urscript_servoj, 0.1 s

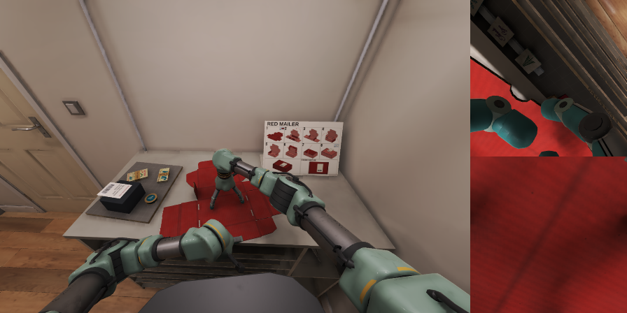R joints 66 -1 -70 49 94 -107 -108, 591 -4 14, 0 0 -100, -99 -13 0, 142, tips 0 -83 146, 71 41 146, -72 41 146. L joints 43 19 -77 126 78 -131 117, 367 11 11, 32 -11 -94, -89 31 -34, 10, tips 0 1 147, 17 -9 109, -17 -9 109. Torso joints 436. Base. Camera 107 -7 634, 79 -7 -61, -9 -100 0
servoj([1.1572, -0.0091, -1.2252, 0.8594, 1.6323, -1.8747, -1.8763]) # right
rq_move(0) # right
set_thumb([0.000, -0.083, 0.146]) # right
set_index([0.071, 0.041, 0.146]) # right
set_middle([-0.072, 0.041, 0.146]) # right
servoj([0.7533, 0.3248, -1.3399, 2.1927, 1.3660, -2.2919, 2.0465]) # left
rq_move(237) # left
set_thumb([0.000, 0.001, 0.147]) # left
set_index([0.017, -0.009, 0.109]) # left
set_middle([-0.017, -0.009, 0.109]) # left
set_torso([0.436])
set_base([0.000, 0.000, 0.0000])

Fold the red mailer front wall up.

servoj([1.1392, -0.0155, -1.2291, 0.8308, 1.6040, -1.8374, -1.9109]) # right
rq_move(14) # right
set_thumb([0.000, -0.079, 0.148]) # right
set_index([0.064, 0.034, 0.150]) # right
set_middle([-0.066, 0.034, 0.150]) # right
servoj([0.7660, 0.3261, -1.3279, 2.1800, 1.3747, -2.2813, 2.0289]) # left
rq_move(238) # left
set_index([0.016, -0.009, 0.109]) # left
